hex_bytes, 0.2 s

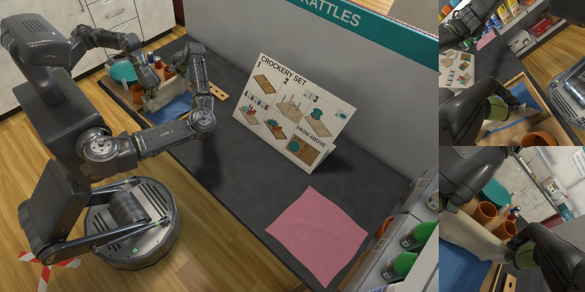R -169 832 972, 3 99 16, -68 -9 73, 0, tips 14 35 125, 25 50 126, 6 49 126, -10 43 56, -22 41 51. L -301 846 842, -9 100 -1, -68 -6 73, 0, tips 14 -38 126, 25 -48 125, 7 -51 126, -10 -43 56, -22 -42 51. Base. Camera 1753, 0 82 57, 100 0 0

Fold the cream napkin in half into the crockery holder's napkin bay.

8087A8868782814829FFF8008008008008008008008008008008008008008008008047C184A7BC7E9801FF9800800800800800800800800800800800800800800800800800800
